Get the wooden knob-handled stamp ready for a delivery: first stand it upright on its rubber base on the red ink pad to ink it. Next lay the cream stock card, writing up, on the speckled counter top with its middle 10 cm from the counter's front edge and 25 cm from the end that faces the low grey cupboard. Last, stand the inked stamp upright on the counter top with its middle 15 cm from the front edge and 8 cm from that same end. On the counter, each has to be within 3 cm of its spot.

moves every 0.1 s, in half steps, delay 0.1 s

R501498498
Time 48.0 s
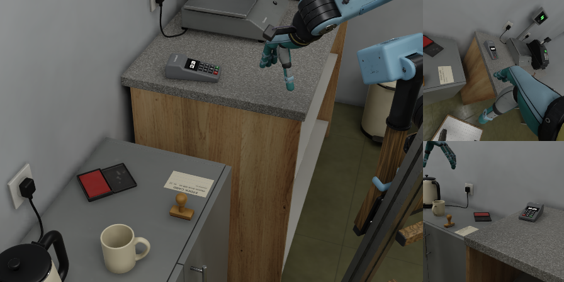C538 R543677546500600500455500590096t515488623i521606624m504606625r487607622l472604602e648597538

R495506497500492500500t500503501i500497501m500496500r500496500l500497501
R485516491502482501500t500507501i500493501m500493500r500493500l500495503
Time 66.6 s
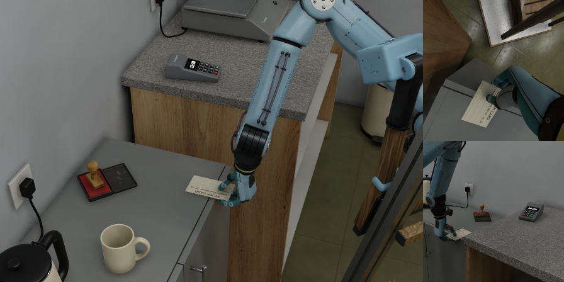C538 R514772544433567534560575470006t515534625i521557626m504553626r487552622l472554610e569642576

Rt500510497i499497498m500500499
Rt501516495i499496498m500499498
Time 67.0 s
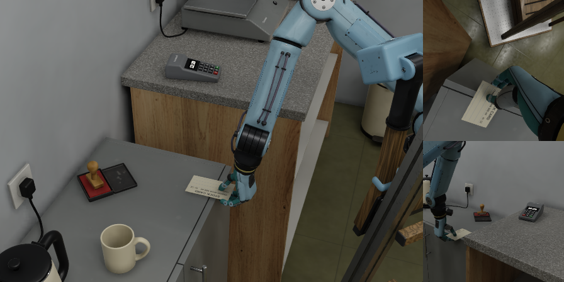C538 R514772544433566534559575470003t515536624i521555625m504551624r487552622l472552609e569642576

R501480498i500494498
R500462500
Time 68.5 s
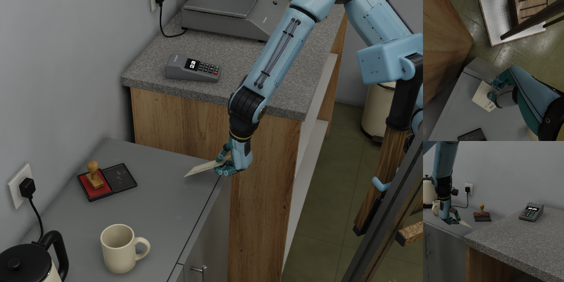C538 R511749549434567534559574469000t516540623i521553624m504550624r488548621l472551609e582631581

R502430515502518501500
R503400525502524501500
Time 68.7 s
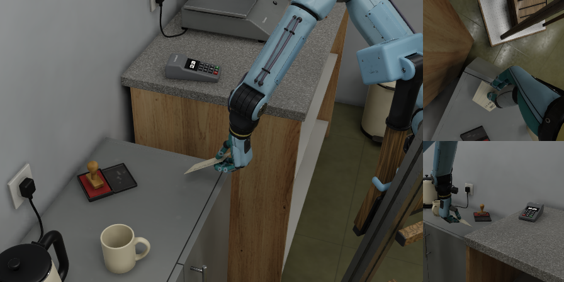C538 R511746550435567536558575468000t516540623i521553624m504550624r488548621l472550609e583630580

R505376534501532503500
R512366545501538503500
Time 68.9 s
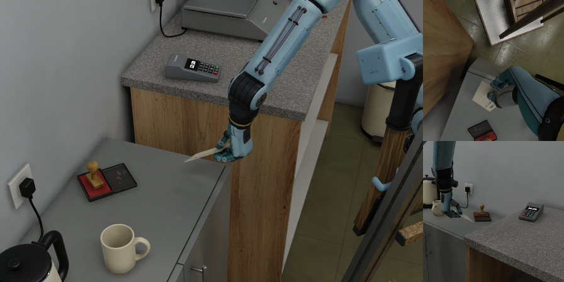C538 R511734553438566543554575462000t516540623i521553624m504550624r488548621l472550609e591623579

R525370562502546504500
R538384580503552502500e583444483
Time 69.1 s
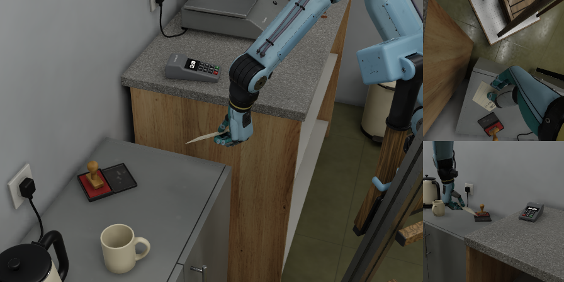C538 R512726557442566548550575458000t516540623i521553624m504550624r488548621l472550609e594621578

R553412596505558503500e582452485
R566438609505560503500e577460486
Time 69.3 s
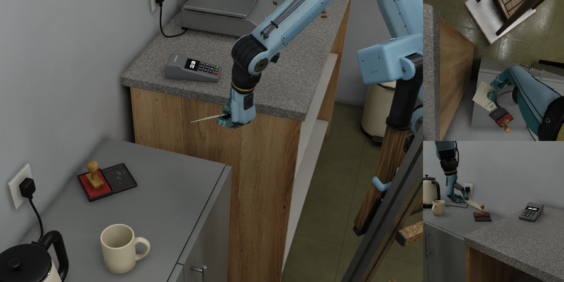C538 R516716564450565557543576451000t516540623i521553624m504550624r488548621l472550609e602616577

R576464617505562503500e569466487
R581480623504560500500e561472489
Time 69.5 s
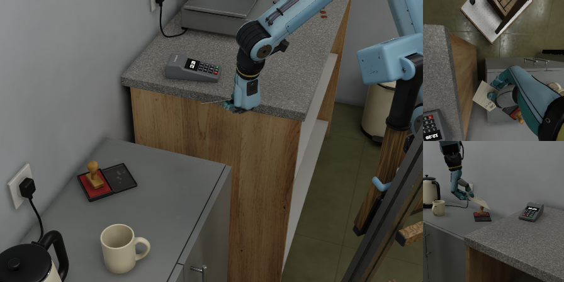C538 R522712574460564566533577445000t516540623i521553624m504550624r488548621l472550609e608612576

R582490626504560500500e552478492
R582494626504560500500e544484497
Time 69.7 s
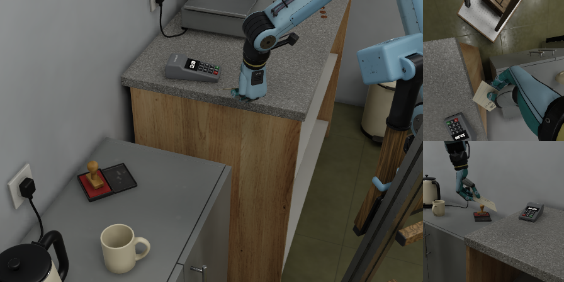C538 R529710585472563573522578441000t516540623i521553624m504550624r488548621l472550609e614609575

R582494626506560501500e538488503
R582492626504560500500
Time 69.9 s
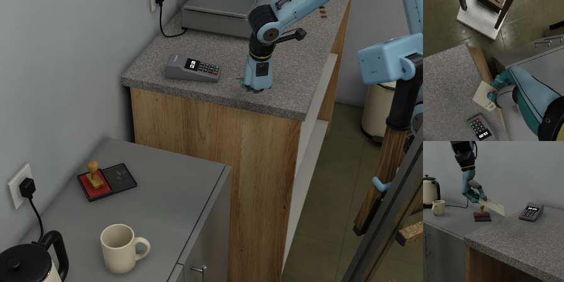C538 R536710596485562577512579439000t516540623i521553624m504550624r488548621l472550609e618608574

R582492626504558500500
R581494628506558499500
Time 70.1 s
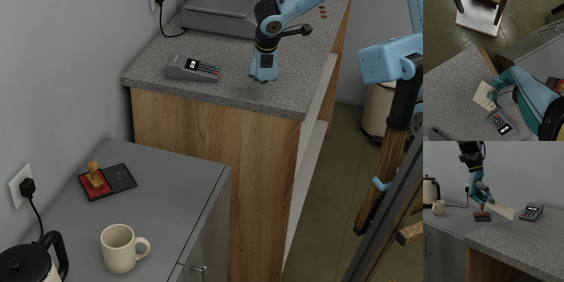C538 R544709607499561579501579439000t516540623i521553624m504550624r488548621l472550609e621607575

R577498626506556499500
R572506622506554499500
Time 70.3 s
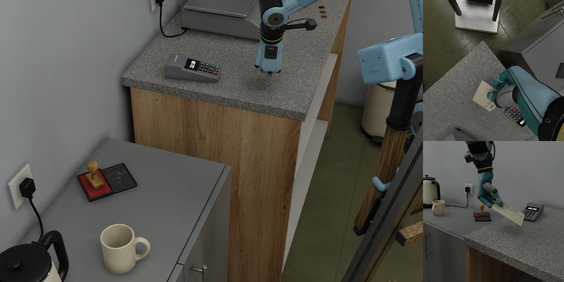C538 R551709618512560579491580441000t516540623i521553624m504550624r488548621l472550609e623607576

R562518616504546500500
R550532609503538499500
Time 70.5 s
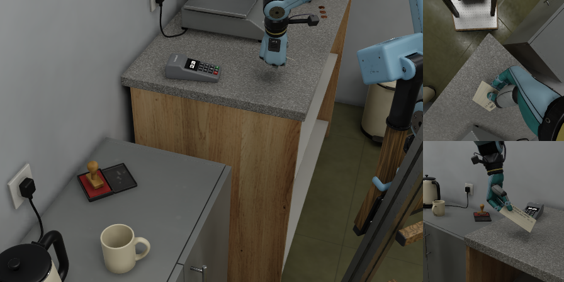C538 R558710628525559577482581444000t516540623i521553624m504550624r488548621l472550609e624608579

R537544591503528499500
R527554571503520499500
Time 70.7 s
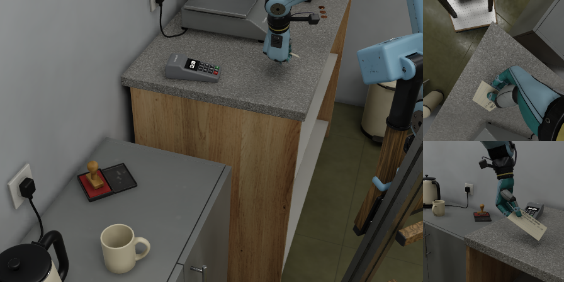C538 R562713637533558574476581447000t516540623i521553624m504550624r488548621l472550609e624610583

R517560546503512499500
R509562524
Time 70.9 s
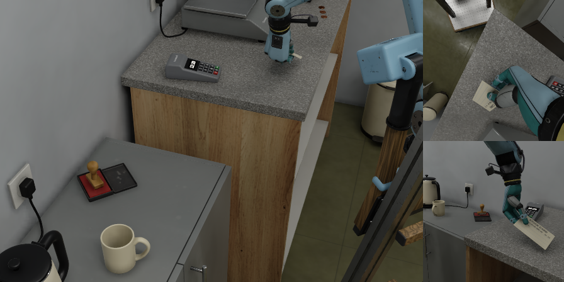C538 R565719644538558572473582449000t516540623i521553624m504550624r488548621l472550609e622614590

R504556509500504500500
R502548501t499507498i499496499m500497499
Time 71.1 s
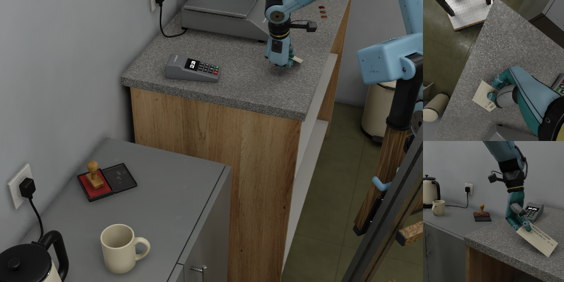C538 R565723645539557572473582450000t516540623i521553624m504550624r488548621l472550609e621615591

R501530498500500500500t500502500i500499500m500499500
R501514498t500499500i500500499m500501500
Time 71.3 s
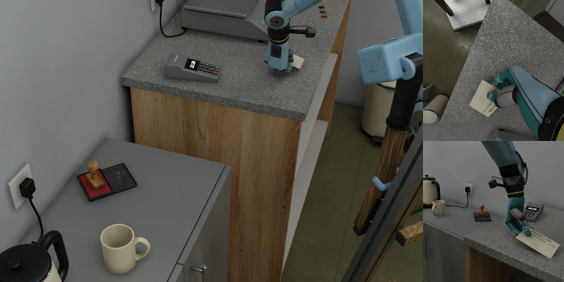C538 R565727645539558572472582450000t516539624i521554625m504550624r488548621l472550609e619618594

Ri500500499r500501500l500501500
Rt500499499i500501499m500501499r500502500l500502500
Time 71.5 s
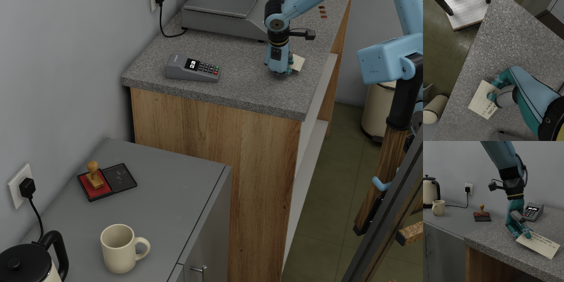C538 R565728645539557572472582450000t516538624i521554624m504551624r488548621l472550609e619618594

Ri500501500m500501500r500502500
Rt500497500i500503500m500503500r500503500l500504500
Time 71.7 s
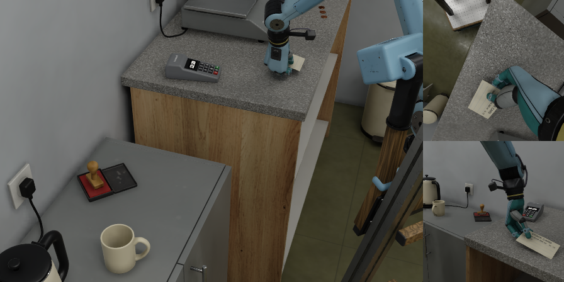C538 R565728645539557572473582450000t516538623i521555624m504552624r488550621l472551609e619618594

Rt499494501i500505501m500507501r500507500l500506500
Ri500505501m500508501r500508500l500509500
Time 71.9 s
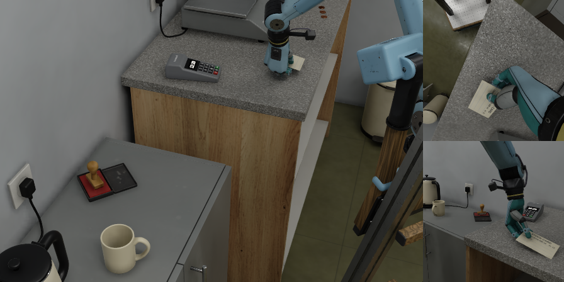C538 R565728645539558572473582449003t516537623i521556624m504553624r488551621l472553609e619618594

Rm500507501r500508500
Ri500502500r500506501l500507500
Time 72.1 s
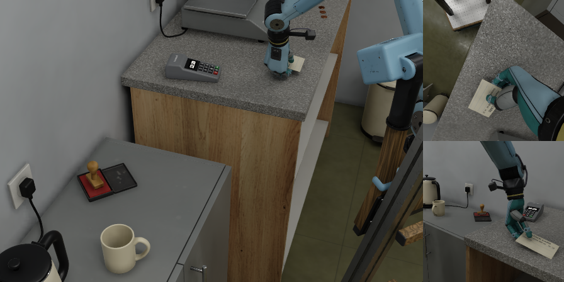C538 R565728645539558572473582449011t515533624i521560625m504559625r488557621l472559609e619618594

hold
Ri500501500
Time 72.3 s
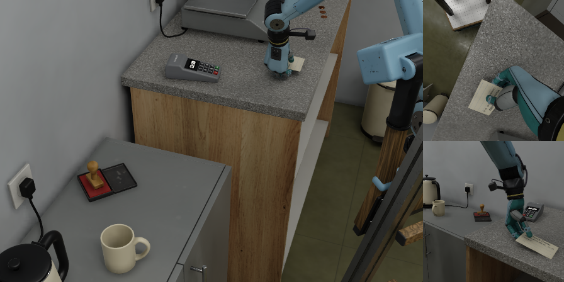C538 R565728645539558572473582449014t515532624i521561625m504561625r488561622l472563609e619618594

Rr500501500
hold
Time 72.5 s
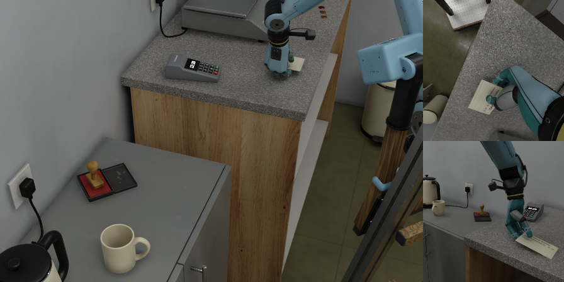C538 R565728645539558572473582449014t515532624i521561625m504562625r488562622l472564609e619618594

hold
R495498481
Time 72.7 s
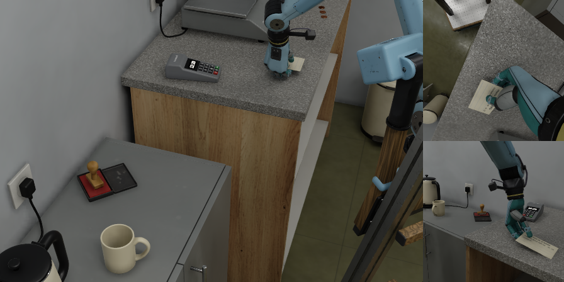C538 R565728645539558572472582449014t515532624i521561625m504562625r488562622l472564609e619618594

R488496462
R481484443
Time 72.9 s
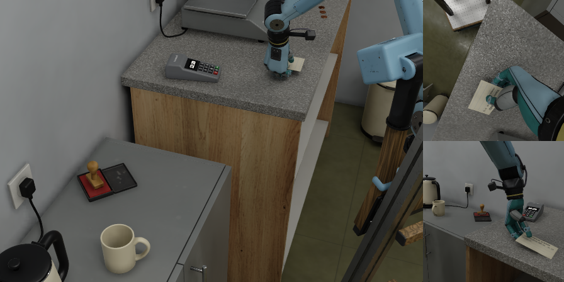C538 R564728643539558572472582449014t515532624i521561625m504562625r488562622l472564609e618617593

R478466437
R473438437499502502500
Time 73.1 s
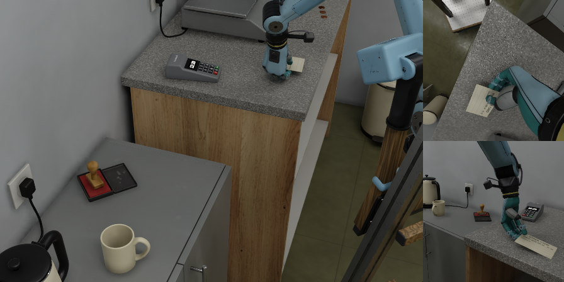C538 R563727639539558572473582449014t515532624i521561625m504562625r488562622l472564609e618617592

R463420435496504502500t500498500i500503500m500503500r500502500l500502500
R435428429489510507500t500494500i500506500m500506500r500506500l500506500e494490480
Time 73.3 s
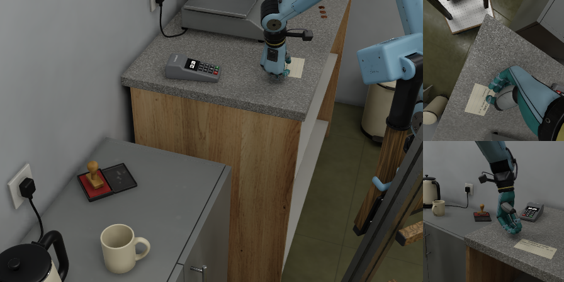C538 R561722634539558572472582449015t515532624i521562625m504562625r488562622l472564609e618614589

R405448425482514510500t500491500i500509500m500509500r500509500l500509500e475512503
R381474422475520513500t500489500i500510500m500510500r500510500l500511500
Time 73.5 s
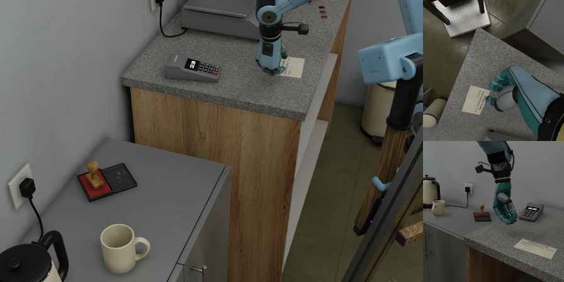C538 R555716628540561569469579448022t515528624i521566625m504566625r488566622l472568609e618613585

R369490419473522516500t500489500i500511500m500511500r500510500l501509500
R363498417471522520500t500491500i500509500m500509500r500509500l501507500
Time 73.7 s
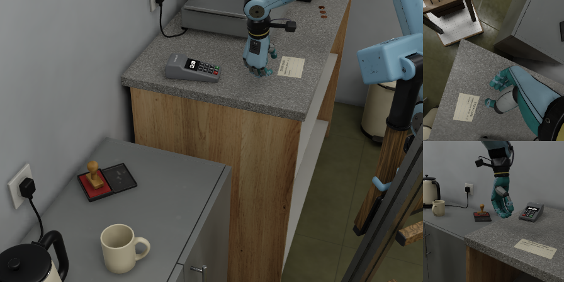C538 R545714621541567562463574444035t515522624i521572625m504572625r488573622l472575609e615615587

R363500417473522521500l500505500
R363502417474522524500
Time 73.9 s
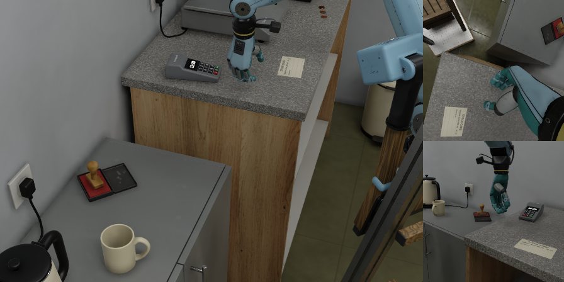C538 R530714612540576551453565440048t515515624i521579625m504579625r488579622l473580609e606621590

R363506417474524524500
R363508417475524525500
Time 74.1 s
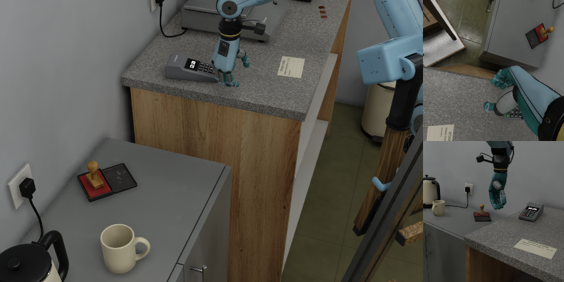C538 R521715607539581544447559439049t515515624i521579625m504579625r488580622l472581609e603623591

R365512419475524525500
R366516417476524527500
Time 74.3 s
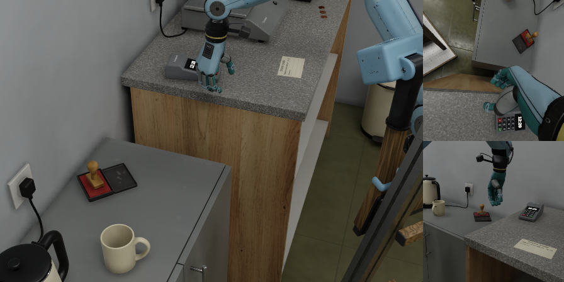C538 R509716600536586535439551439050t515515624i521579625m504580625r488580622l472582609e597627592

R367520418478522528500
R367522418478522528500
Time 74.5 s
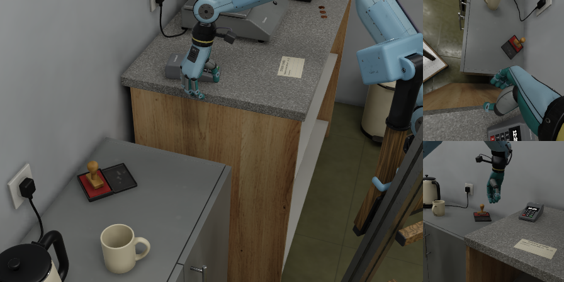C538 R497718593532591527431541441050t515514624i521579625m504580625r488580622l472582609e591632592

R367524418479522530500
R369526419479524530500e435558488
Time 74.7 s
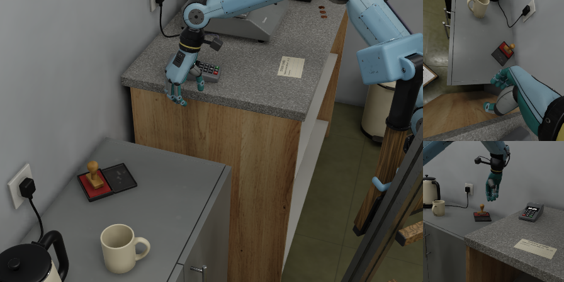C538 R486720585526595519424532443050t515514624i521579625m504580625r488580622l472582609e585636591

R369526419481524531500e436558482
R369526419483524532500e436558474
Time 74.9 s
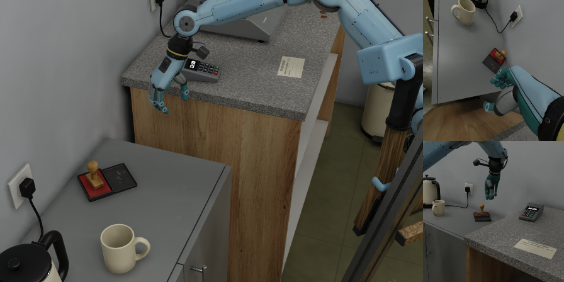C538 R474722578519597512418522447050t515514624i521579625m504580625r488580622l472582609e579641590

R369526419484524533500
R370526417486524534500
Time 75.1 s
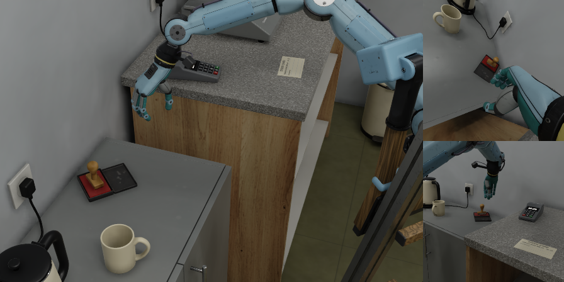C538 R463725571511599506413512452050t515514624i521579625m504580625r488580622l472582609e573646588

R370526417486524534500
R370530417486522534500
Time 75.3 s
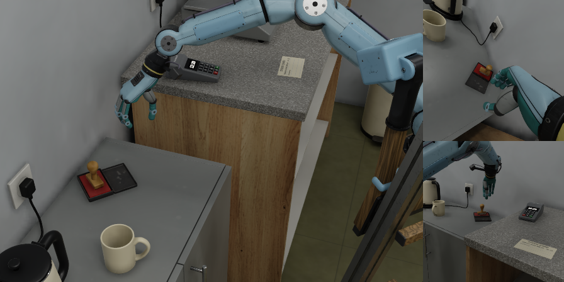C538 R451727564502600501409502458050t515514624i521579625m504580625r488580622l472582609e568651585

R374536419489522533500
R389550432491518530500
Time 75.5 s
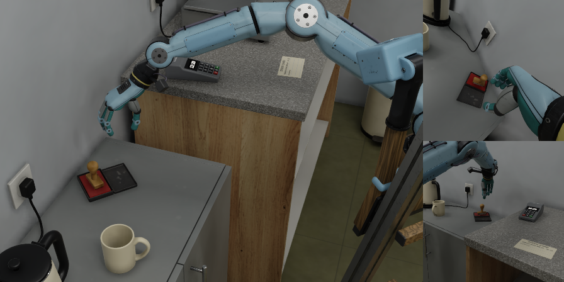C538 R440730557493600497407492464050t515514624i521579625m504580625r488580622l472582609e562657580

R413562446495514523500
R443566467498510515500
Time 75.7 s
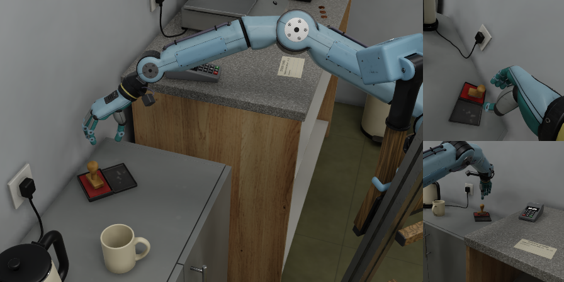C538 R430734551485599494406484469050t515514624i521579625m504580625r488580622l472582609e556663574

R467556482
R485534493
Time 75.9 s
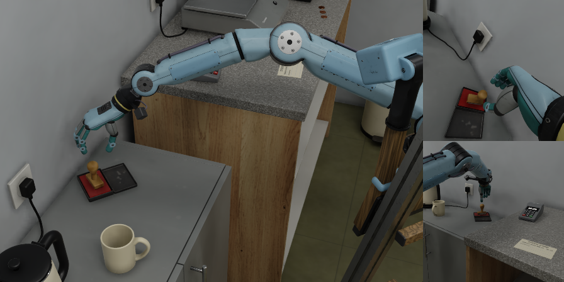C538 R425740549481598494406481472050t515514624i521579625m504580625r488580622l472582609e552670571

R497516498
hold
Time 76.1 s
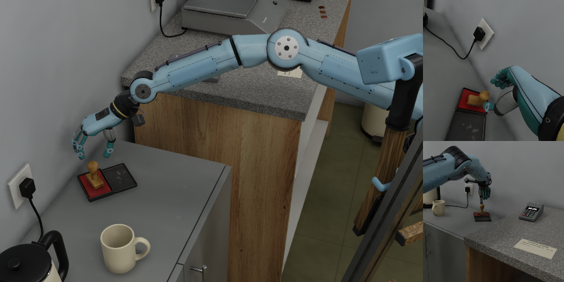C538 R423743548481598494406480473050t515514624i521579625m504580625r488580622l472582609e551673569

hold
hold
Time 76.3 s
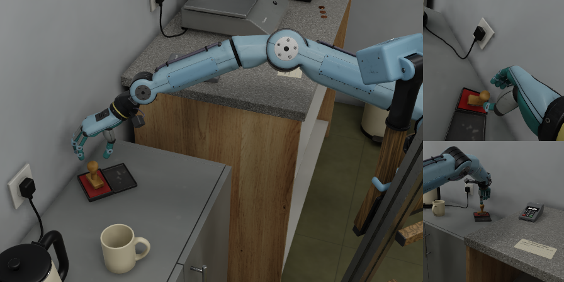C538 R423743548480598494406480473050t515514624i521579625m504580625r488580622l472582609e550673569

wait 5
R502508501
R500522500t500503500i500499500m500498500r500498500l500497500
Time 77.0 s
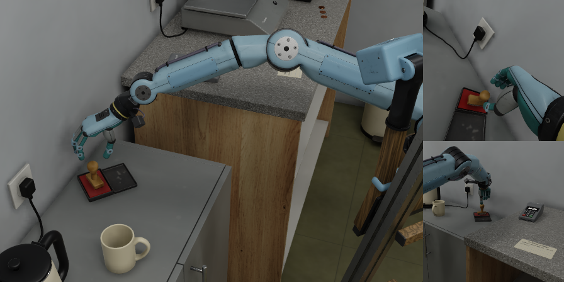C538 R423743548480598495406479473050t515514624i521579625m504580625r488580622l472582609e551673569

R498536499m500499500r500497500
R497540498t500507500i500497500m500499500
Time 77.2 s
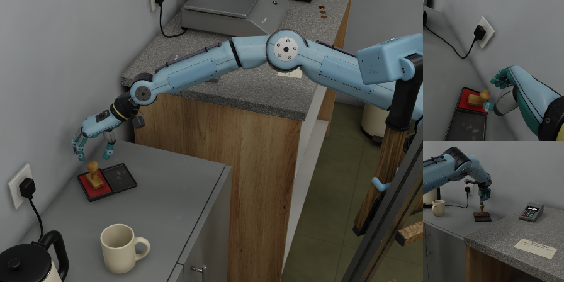C538 R423745548480598495406479473049t515515624i521579625m504579625r488580622l472581609e550674569

R497538498t500501500m500498500
R497534498t500504500
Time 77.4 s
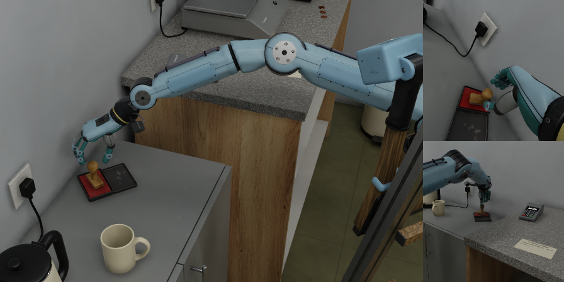C538 R423748548480598495406479473045t515518624i521578625m504578625r488578622l472579609e549677569

R497520498t500498500
R499508497499500502500
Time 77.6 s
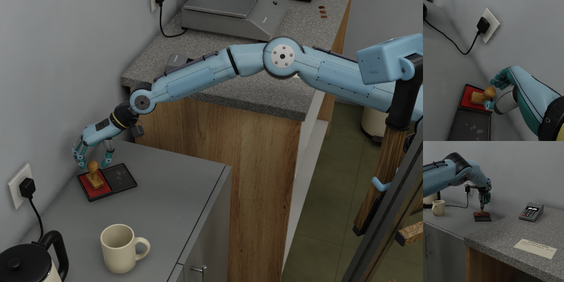C538 R422752548480598495406480473042t515519624i521576625m504577625r488577622l472579609e549679569

hold
Rt500501500i500499500m500499500r500498500l500497500
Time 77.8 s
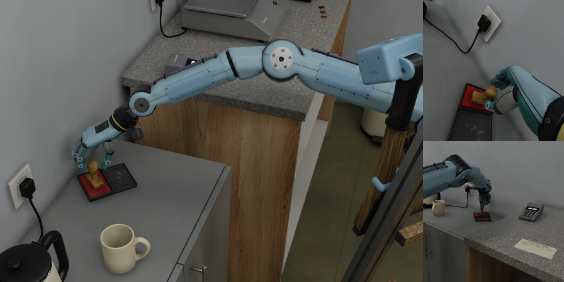C538 R422753548480598494406479473043t515519624i521576625m504577625r488577622l472579609e548681569

Rt500506500i500496500m500495500r500495500l500494500
Rt500509500i500492500m500492500r500491500l500491500
